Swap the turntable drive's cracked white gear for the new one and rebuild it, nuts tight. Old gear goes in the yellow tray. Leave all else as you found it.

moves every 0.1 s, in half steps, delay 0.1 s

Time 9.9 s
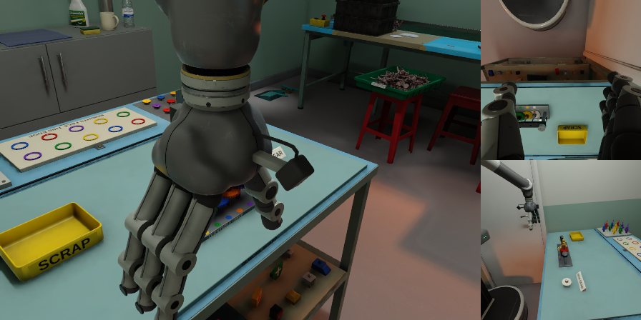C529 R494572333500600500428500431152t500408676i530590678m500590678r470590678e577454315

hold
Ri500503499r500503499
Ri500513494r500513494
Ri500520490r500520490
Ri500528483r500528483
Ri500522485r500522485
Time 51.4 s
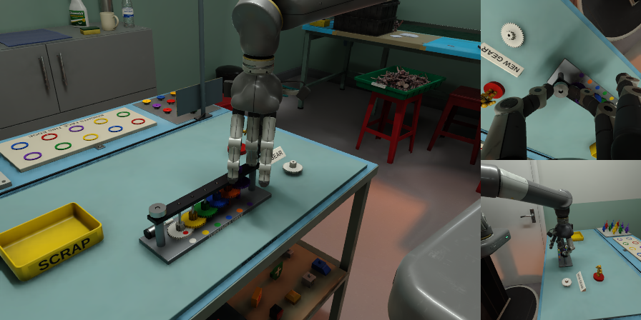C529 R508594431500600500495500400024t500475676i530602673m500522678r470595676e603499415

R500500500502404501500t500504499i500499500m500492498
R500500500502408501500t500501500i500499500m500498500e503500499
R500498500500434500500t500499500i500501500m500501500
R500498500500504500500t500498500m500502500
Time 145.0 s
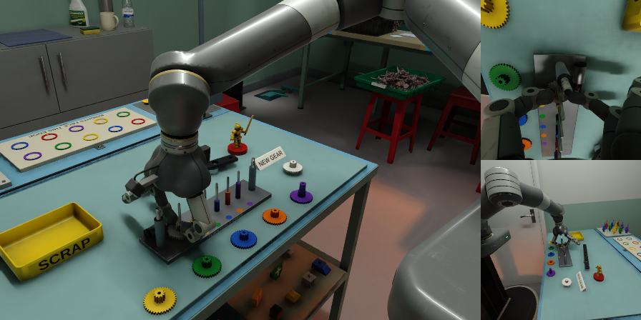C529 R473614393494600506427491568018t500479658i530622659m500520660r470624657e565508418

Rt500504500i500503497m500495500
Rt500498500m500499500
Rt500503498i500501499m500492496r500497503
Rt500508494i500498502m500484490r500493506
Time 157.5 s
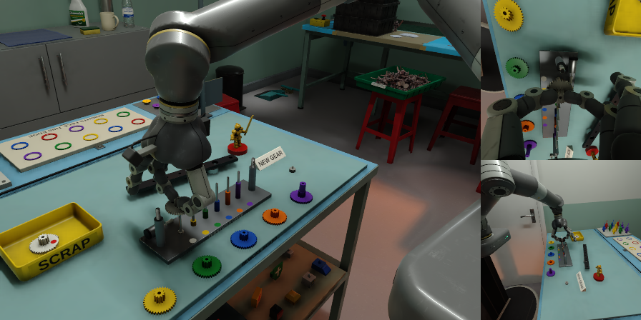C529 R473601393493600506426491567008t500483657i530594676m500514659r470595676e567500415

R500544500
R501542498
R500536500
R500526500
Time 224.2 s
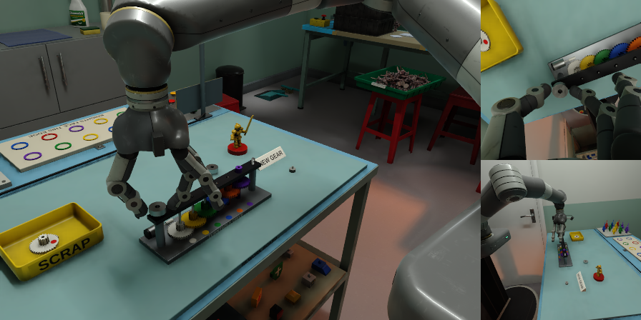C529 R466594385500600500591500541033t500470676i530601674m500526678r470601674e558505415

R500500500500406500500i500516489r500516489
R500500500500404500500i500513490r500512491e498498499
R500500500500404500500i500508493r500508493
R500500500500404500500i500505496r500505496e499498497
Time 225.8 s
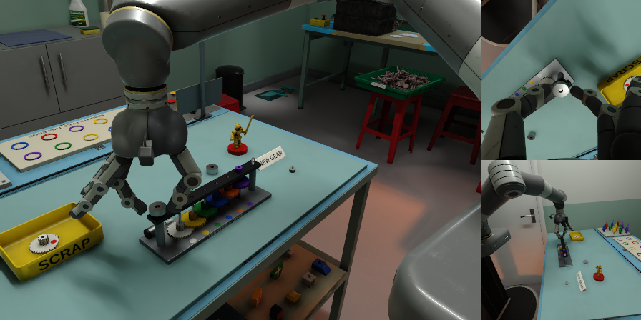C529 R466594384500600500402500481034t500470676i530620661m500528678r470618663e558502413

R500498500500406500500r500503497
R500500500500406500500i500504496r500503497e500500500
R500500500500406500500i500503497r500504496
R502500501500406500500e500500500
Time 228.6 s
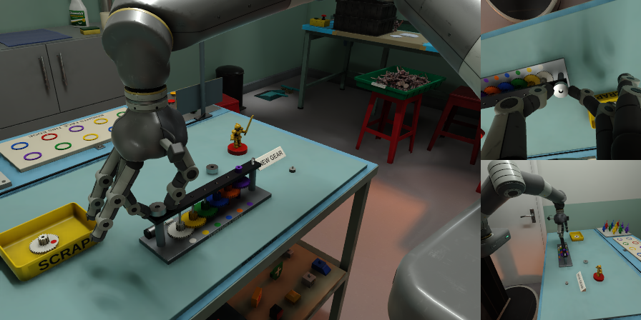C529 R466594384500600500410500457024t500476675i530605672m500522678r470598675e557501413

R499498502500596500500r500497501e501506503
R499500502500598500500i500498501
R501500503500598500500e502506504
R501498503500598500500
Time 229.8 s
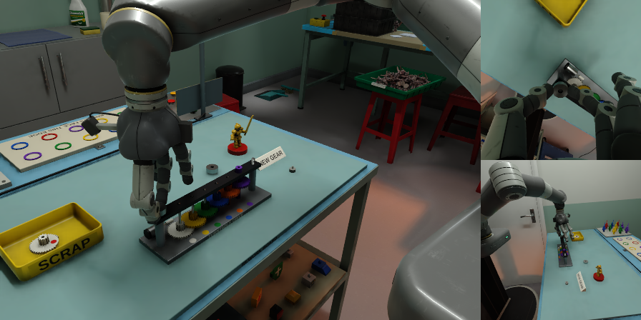C529 R466594384500600500521500598023t500475676i530596676m500522678r470595676e558504414

R502498501500598500500e502506504
R502500501500596500500t500505499m500494498
R502500501500592500500t500501500m500499500e501506503
R500498500500566500500t500499500m500501500
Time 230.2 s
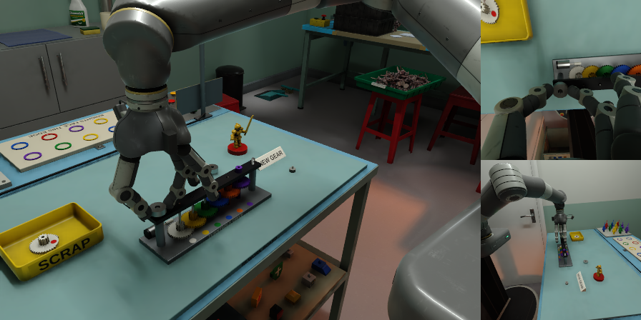C529 R466595384500600500581500558024t500474676i530595676m500522678r470595676e558505415

R500500500500494500500t500498500m500503500
R500500500500432500500t500497500m500504500e499496497
R500500500500408500500t500497500
R500500500500404500500i500502499m500503500r500502499e501496498
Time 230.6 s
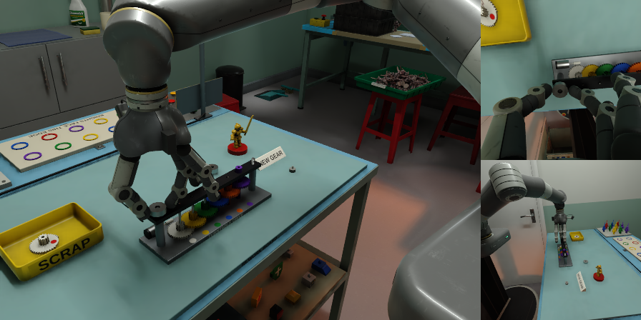C529 R466594385500600500572500569030t500472676i530595676m500525678r470595676e558505414

R500498500500404500500i500516491m500502500r500515492
R500500500500404500500i500517491r500519489e498498499
R500500500500404500500i500516490m500501500r500519488
R500500500500404500500i500514490r500515490e500500500
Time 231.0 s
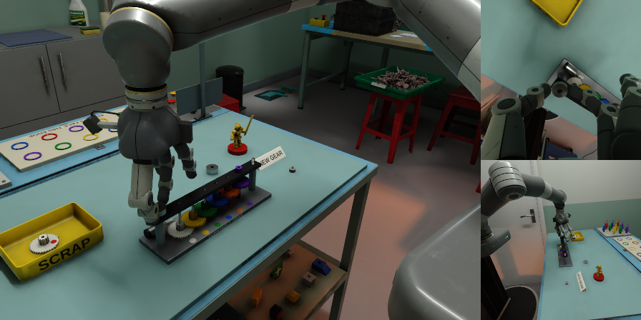C529 R466594385500600500507500600034t500470676i530610669m500527678r470609668e558503414

R500498500500404500500i500511492r500511492
R500500500500406500500i500509492r500507494e501496498
R500500500500406500500r500503497
R501500498500404500500i500504496r500504496e500500500
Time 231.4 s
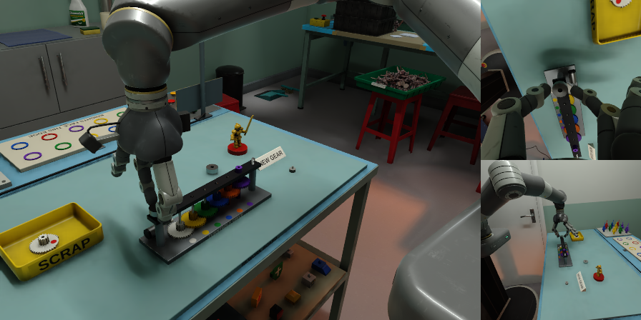C529 R466594385500600500438500579034t500470676i530620661m500528678r470621660e558503413

R498498499500404500500i500503497r500505496
R500500500500406500500i500503497e500500500
R500500500500406500500
R500500500500404500500i500506495e501496498
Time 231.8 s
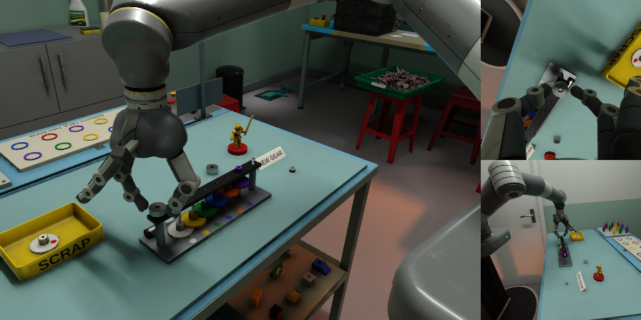C529 R466594384500600500402500518034t500470676i530618663m500528678r470624658e558502413

R500498500500404500500i500507494
R500500500500406500500i500508493e500500500
R500500500500406500500i500503497
R502500501500406500500e500500500
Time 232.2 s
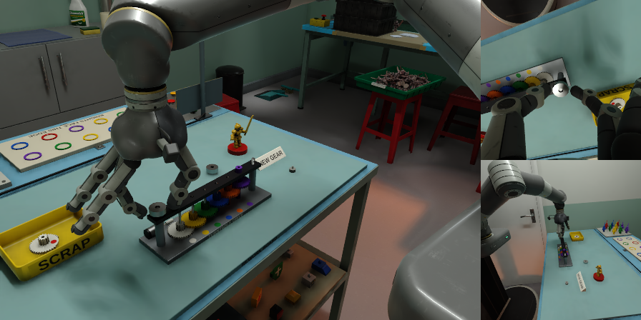C529 R466594384500600500415500447034t500470676i530625657m500528678r470625657e558501413

R501500498500404500500
R500500500500404500500e500498500
R500500500502406501500
R502500501500406500500e500500500
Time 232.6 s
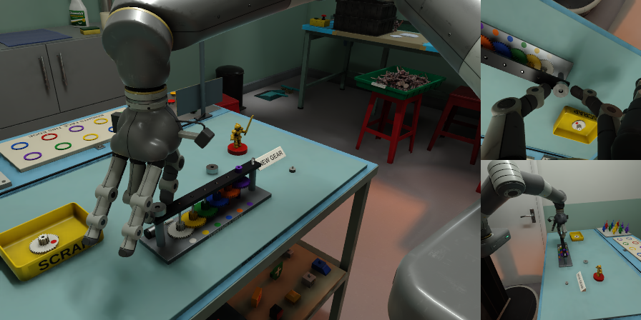C529 R466594384500600500472500404034t500470676i530625657m500528678r470625657e558501413

R502500501500406500500
R499500502500406500500e500500500
R500498500502404501500
R500498500500404500500e500500500
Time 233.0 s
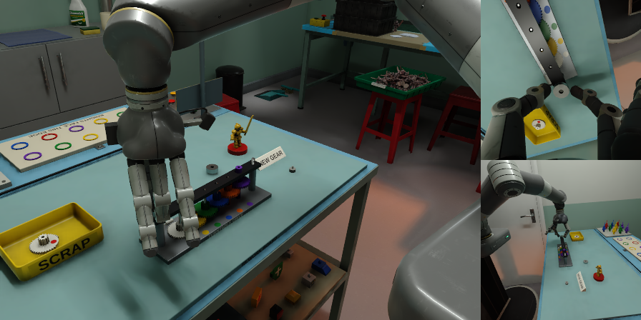C529 R466594384500600500543500410034t500470676i530625657m500528678r470625657e558501413

R500500500500406500500t500506500m500495500
R500502500500406500500e500500500
R500500500502412501500t500506500m500495500
R500498500500444500500t500502499m500499499
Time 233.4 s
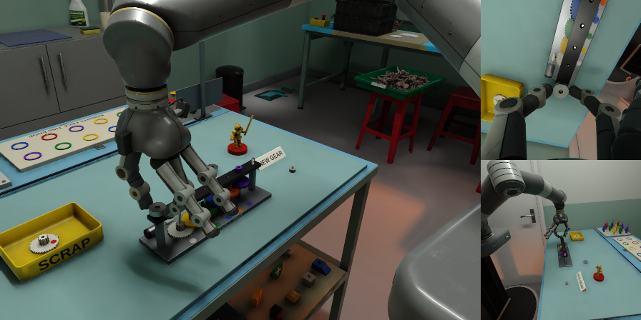C529 R466594384500600500592500461027t500474677i530625657m500524678r470625657e558500412

Rt500504498i500497502m500495498r500498502
Rt500506497i500493506m500491497r500494506
R501500498t500507498i500493506m500490497r500493506
Rt500508498i500492506m500489497r500492506
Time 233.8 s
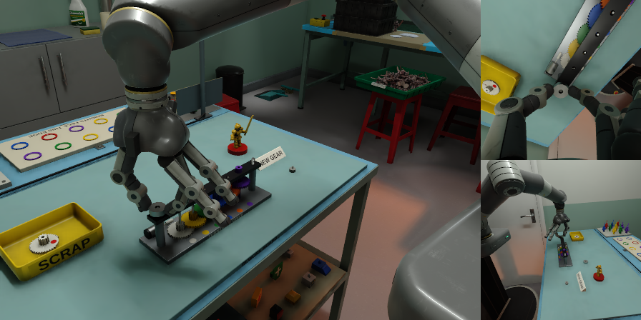C529 R466594385500600500597500476024t500475676i530620660m500522677r470621660e558500412

Ri500492506m500490497r500492506
Ri500492506r500492506
R501498498i500492505r500492505
Ri500492505r500492505
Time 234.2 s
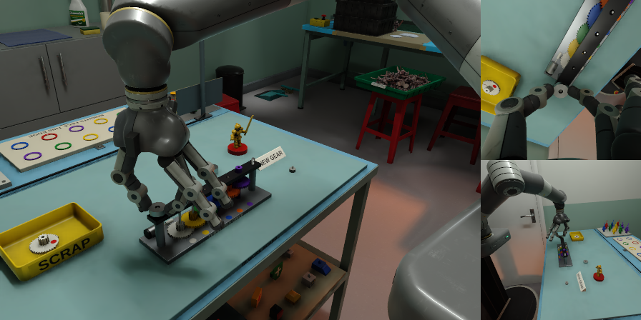C529 R466594384500600500597500476023t500475676i530611668m500522677r470612667e558500412

Ri500492505r500492505
Ri500492505r500492505
Ri500492504r500492504
R501500498500522500500t500511496i500495502m500486495r500495502e501506503
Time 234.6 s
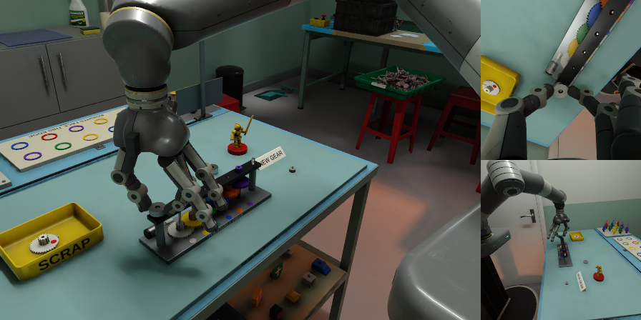C529 R466594384500600500597500476023t500475676i530601674m500522677r470602673e558500412

R501500498500562500500i500497501m500485495r500497501
R501498498500588500500t500512496i500497501m500484495r500496502e500502500
R501498498500598500500
R500498500500598500500e499502502
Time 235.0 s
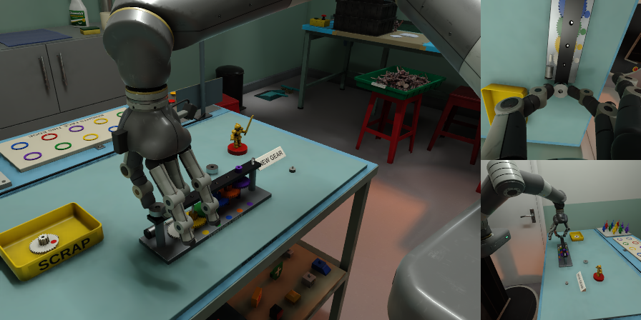C529 R466594384500600500574500433022t500476676i530596675m500521677r470597676e558500412

R498498499500598500500
R498500499500598500500e499504502
R498498499500596500500
R498498499500596500500e500502500
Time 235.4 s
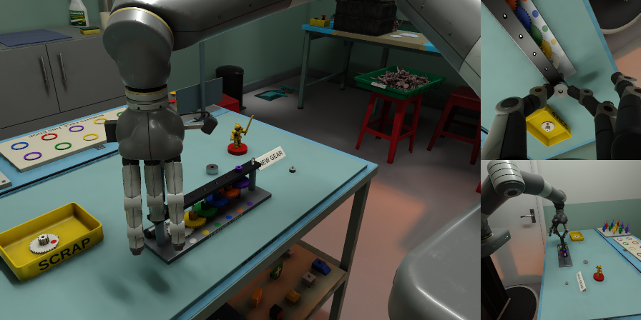C529 R466594384500600500509500400022t500476676i530595676m500521678r470595677e558501412

R500498500500598500500
R500498500500598500500e499504502
R499500502500598500500
R499500502500596500500e501504503
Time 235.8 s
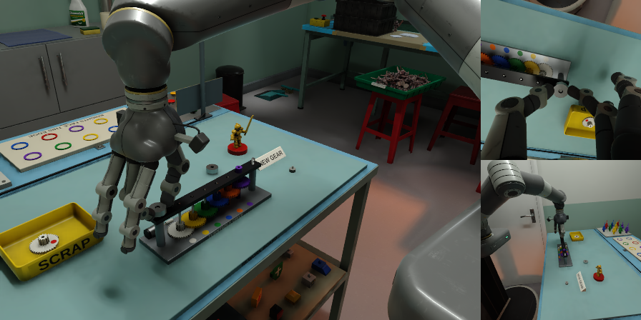C529 R466594384500600500439500421022t500476676i530595676m500521678r470595677e558501413

R499498502500596500500
R499498502500598500500e502502501
R499498502500598500500
R501498503500598500500e499504502
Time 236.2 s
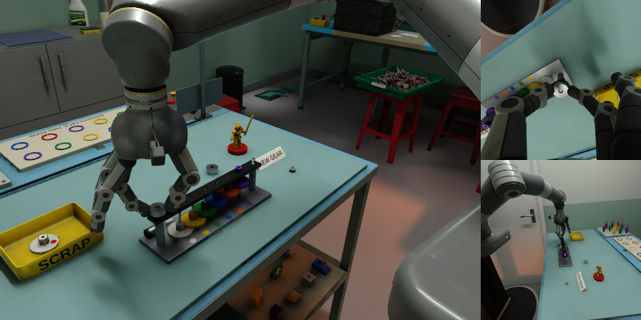C529 R466594384500600500401500483022t500476676i530595676m500522678r470595677e558502413

R501498503500598500500
R501498503500596500500e499504502
R501498503500596500500
R501498503500598500500e503502502
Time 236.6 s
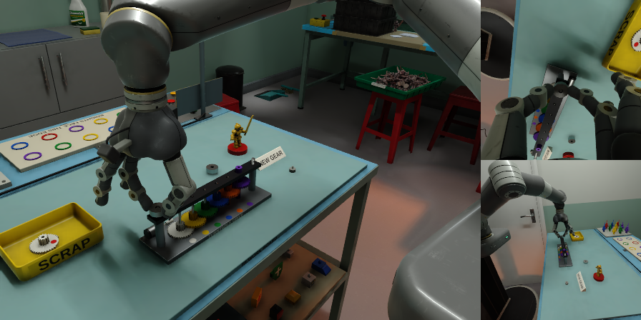C529 R466594384500600500416500554022t500476676i530595676m500522678r470595677e557502413

R502498501500598500500
R502498501500598500500e502504504
R503498502500598500500
R503498502500596500500e503504502
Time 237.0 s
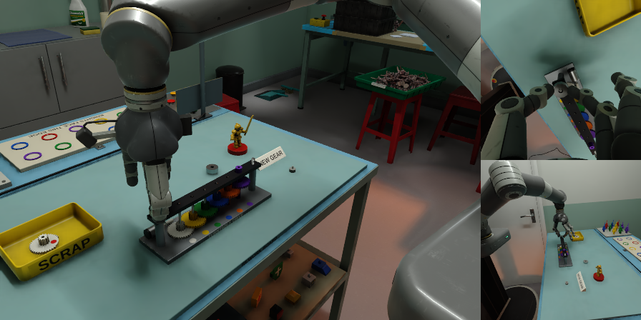C529 R466594384500600500475500597022t500476676i530595676m500521678r470595677e558503413

R502498501500596500500
R503498499500598500500e503502502
R503498499500598500500
R503498499500598500500t500511496m500485494e502506504
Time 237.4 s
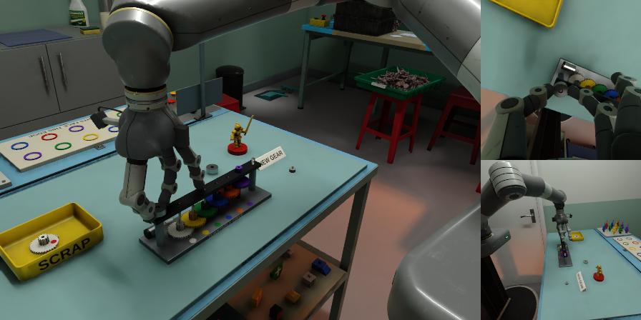C529 R466594384500600500547500588022t500476676i530595676m500521678r470595677e558504414

R503498499500594500500t500505499m500493498
R503498499500588500500t500499500m500501500e502506504
R503498499500532500500t500498500m500502500
R501500498500458500500t500497500m500503500
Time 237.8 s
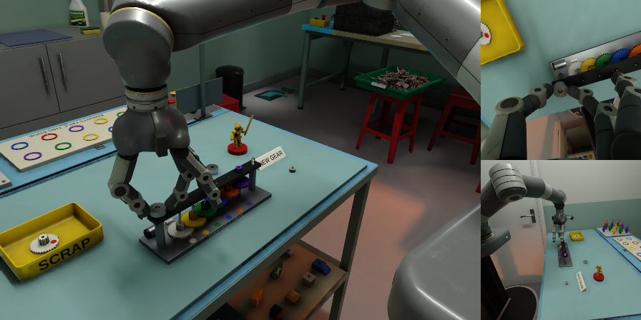C529 R466594384500600500591500542025t500474676i530595676m500522678r470595677e558505414

R500500500500416500500t500497500m500504500e499496497
R500500500500404500500t500496499i500511494m500504500r500511494
R500500500500402500500t500498499i500517491m500503500r500517491e498498499
R500498500500404500500i500517490m500502500r500519489
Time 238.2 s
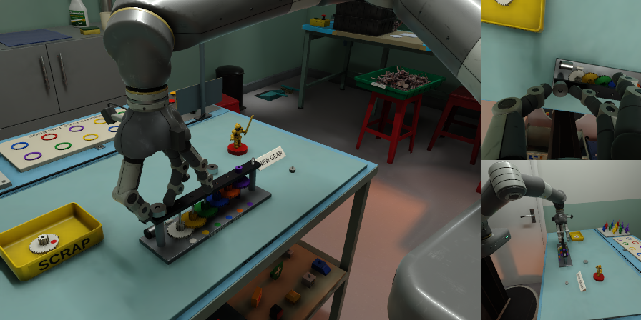C529 R466594384500600500550500586033t500471676i530600673m500526678r470600674e558504414

R500500500500404500500i500515490r500516489e498498499
R500500500500404500500i500513490r500512491
R500500500500406500500r500510492e499498497
R500498500500406500500i500507495
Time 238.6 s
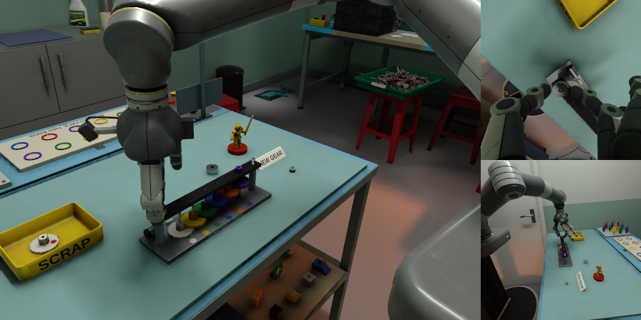C529 R466594384500600500479500598034t500470675i530619661m500528678r470620661e558503414

R500498500500404500500r500503497e498498499
R500500500500404500500
R500502500500406500500e498500499
R500500500500406500500r500503497
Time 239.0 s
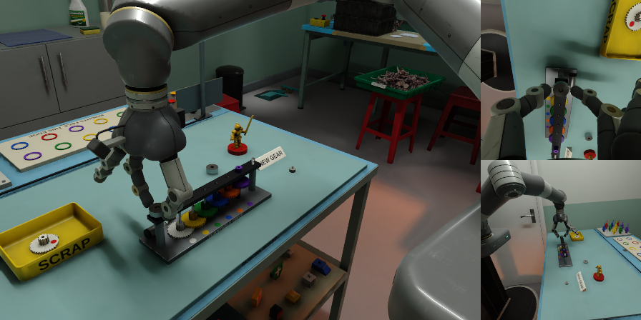C529 R466594384500600500419500559034t500470675i530625657m500528678r470622659e558502413

R500498500500406500500e498498499
R500498500500404500500
R500500500500404500500e498500499
R500500500500406500500
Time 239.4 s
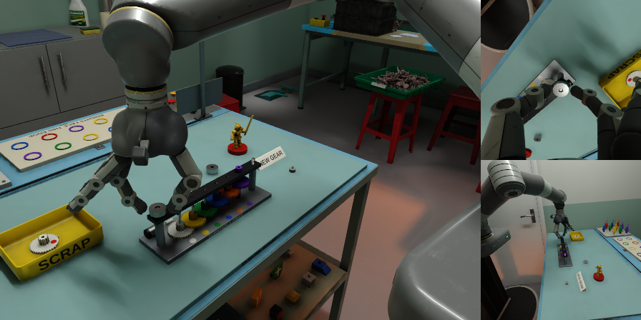C529 R466594384500600500401500490034t500470675i530625657m500528678r470622660e558501413

R500500500500406500500r500504496e500498500
R500500500502406501500
R500500500502406501500e500500500
R501500498500404500500
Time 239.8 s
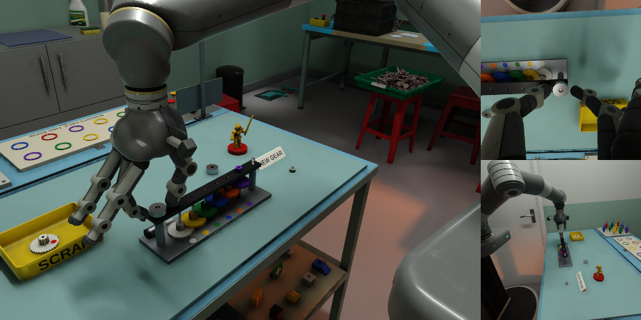C529 R466594384500600500432500426034t500470675i530625657m500528678r470622660e558501413

R502500501500404500500e500500500
R500498500500404500500
R500500500500406500500e498500499
R500500500502406501500
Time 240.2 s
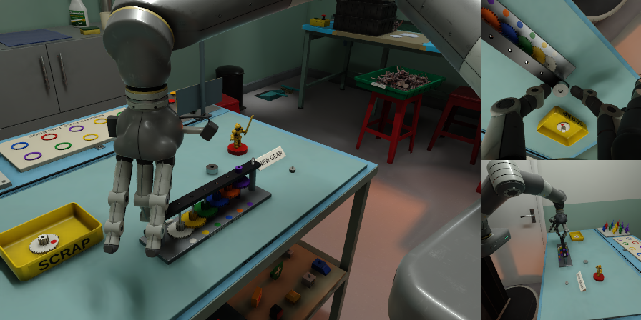C529 R466594384500600499499499400034t500470675i530625657m500528678r470622660e558501412

R502500501502404501500e500500500
R502498501500404500500
R500500500500406500500t500502500m500497500r500503497e498500499
R500500500500406500500t500504500m500495500
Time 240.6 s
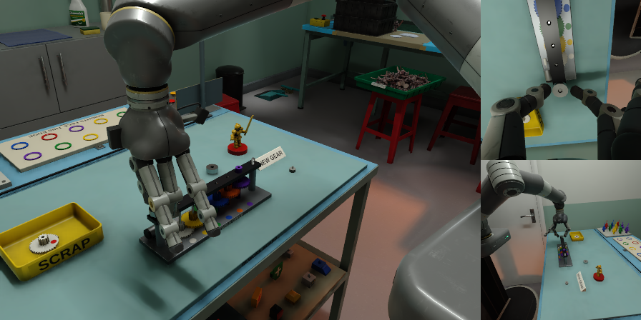C529 R466594384500600500566500425034t500470675i530625657m500528678r470622660e558500412

R500500500500406500500m500495500e498500499
Rt500504500m500495500
R500500500500526500500t500504500
R500500500500580500500t500501500m500498499e500502500
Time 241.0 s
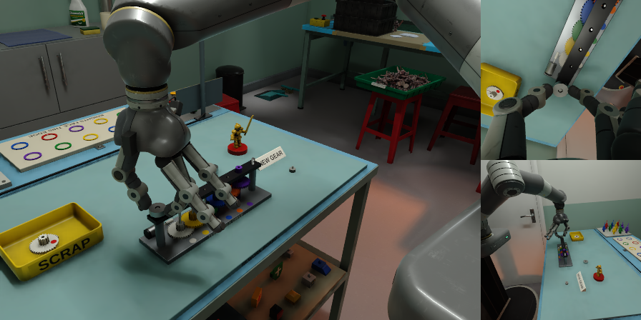C529 R466594384500600499593500463026t500474675i530625657m500523678r470621660e558500412

R501500498500596500500t500504499i500498502m500491497r500502499
R500500500500596500500t500508497i500494506m500484494r500497502e499504502
R500500500500596500500t500510496i500492506m500482493r500493505
R500500500500596500500t500511496i500492506m500482493r500492506e499502502
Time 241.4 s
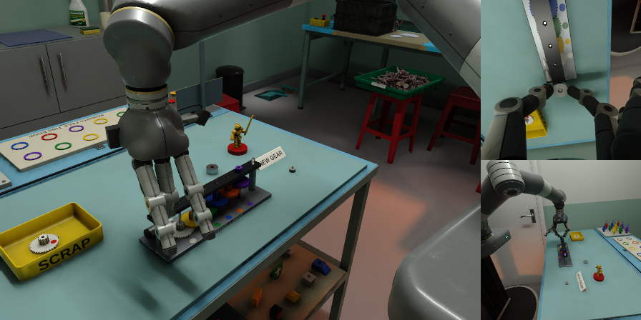C529 R466594384500600500546500411023t500475675i530621661m500521678r470619662e558500412

R500500500500594500500i500492506r500492506
R500500500500594500500i500492505r500492505e499504502
R499498502500596500500i500492505r500492505
R499500502498596499500i500492505r500492505e499504502
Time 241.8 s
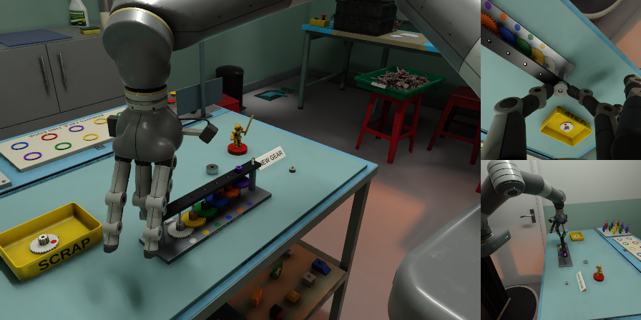C529 R466594384500600500475500403023t500475675i530610668m500521678r470609669e558501412

R500500500498594499500i500492505r500492505
R502498501500594500500i500492505r500492505e503502502
R502498501500596500500i500492504r500494503
R502500501500596500500e502504504
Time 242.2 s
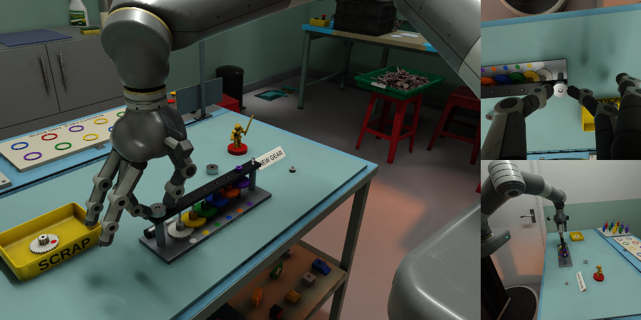C529 R466594384500600500417500444023t500475675i530601673m500521678r470600674e557501412

R502500501500596500500
R502498501500596500500t500510497i500497501r500498501e503504502
R502498501500596500500
R502500501500594500500e503502502
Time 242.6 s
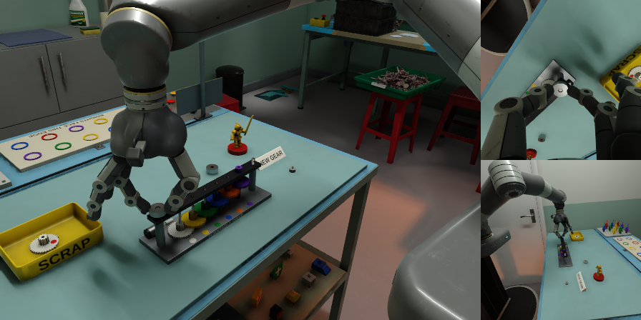C529 R466594384500600500401500514022t500476675i530596676m500521678r470597676e557502413

R502498501500594500500
R502498501499596502500e504506505
R502500501499596502500
R502500501500594500500e501504503
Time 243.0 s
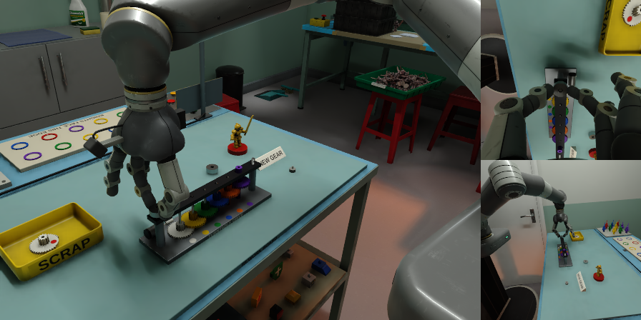C529 R466594384500600500436500576022t500475675i530595676m500521678r470596676e558502413

R503498499500596500500
R503498499500596500500e502504501
R503498499500594500500
R501500498500594500500e499504502
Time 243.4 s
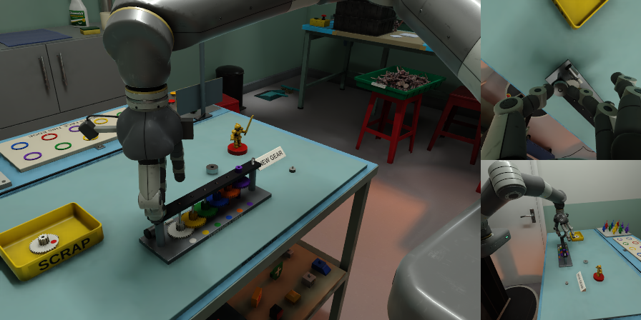C529 R466594384500600500503500600022t500475675i530595676m500521678r470596676e558503414

R501500498500596500500
R500500500500596500500e501504503
R500500500500596500500
R500500500500570500500e501506503
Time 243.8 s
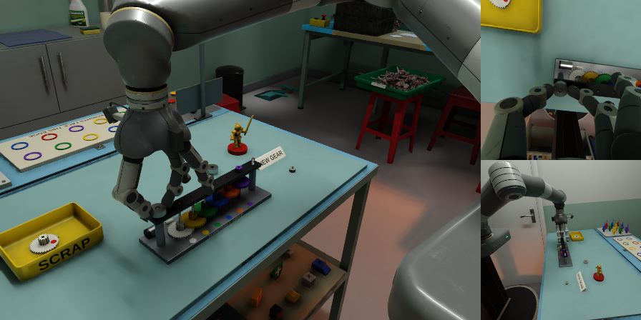C529 R466594384499600500568500573023t500475675i530595676m500522678r470596676e558504414

R502500497500532500500
hold
Rt500509497m500486495r500499500
Rt500505499i500503499m500492498r500502499
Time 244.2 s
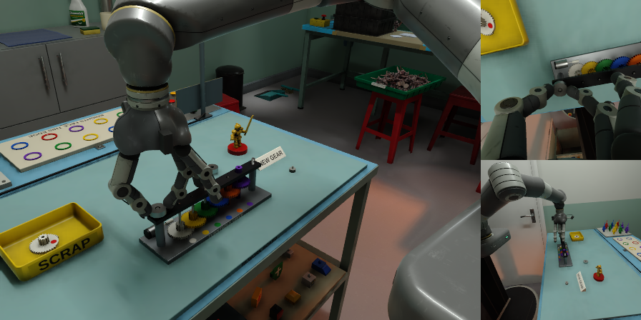C529 R466594385499600500584501555021t500476675i530595676m500520677r470596676e559504414

R501502498498506499500t500503499i500508496m500495499r500508496
R501502498498520499500i500511494r500511494
R500504500500528500500i500511494r500511494
R500504500500530500500i500509495r500508495
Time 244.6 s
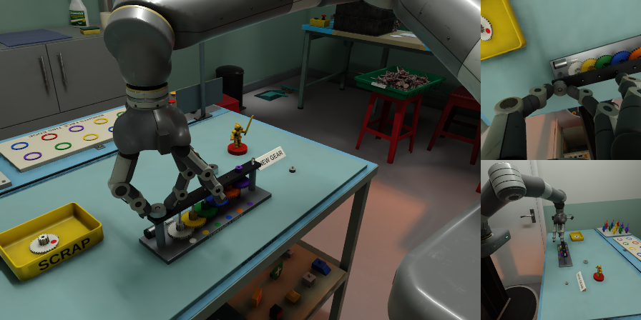C529 R466594384500600500589500546022t500475675i530603672m500520677r470604672e559504414

R500502500501522498500i500506497r500506496
R500502500501510498500
R498502499500502500500i500502499
hold
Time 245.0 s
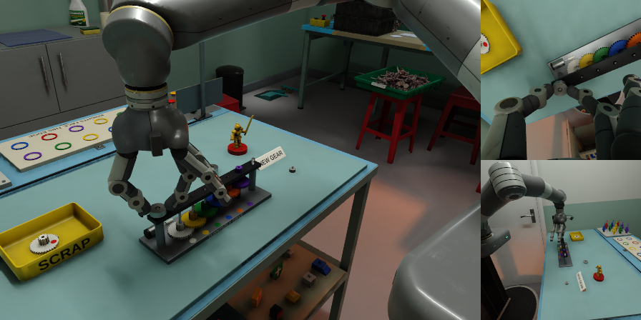C529 R466594384500600500594500533022t500476675i530611668m500520677r470611668e558504414

hold
R500504500500498500500t500502500m500497500
R500502500500496500500t500499500m500501500
R500502500500494500500t500498500m500502500
R500504500500492500500t500497500m500503500e500508504
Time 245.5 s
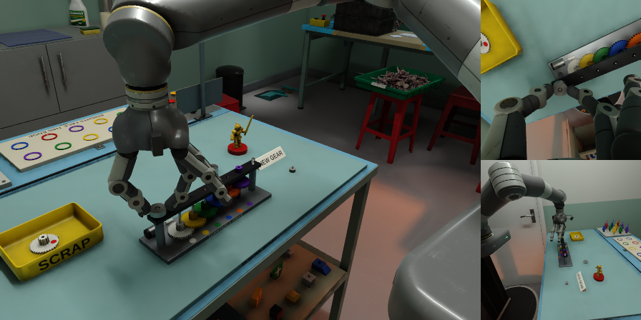C529 R466594384500600500594500534023t500475675i530612667m500521678r470611667e558504414

R500496500500498500500t500496500m500504500
R500484500500504500500t500493500i500504497m500507500r500504497
R500474500500506500500i500508494r500509494
R500472500t500496500i500510492r500510492
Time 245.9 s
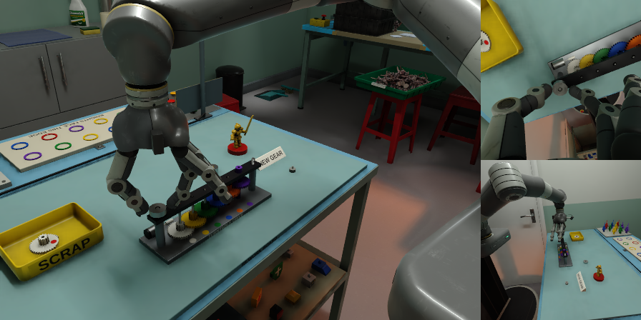C529 R466593384500600500594500535031t500471675i530612667m500526678r470612667e558504414

R502480508500494500500i500508493m500502500r500508494
R506492518500482500500i500506495r500504496
R510498537500462500500m500501500e519504507
R515500559500440500500r500504496e530504509
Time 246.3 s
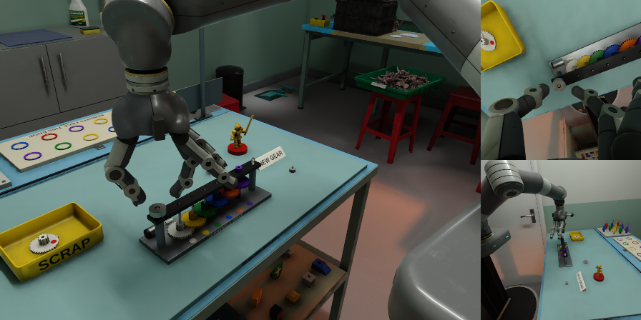C529 R467588386500600500592500540039t500467675i530623659m500530678r470621661e560501413

R519500571500428500500r500505496e532500508
R522500575500426500500e532498508
R522500575500426500500e531500507
R520500574500426500500r500501499e527500505
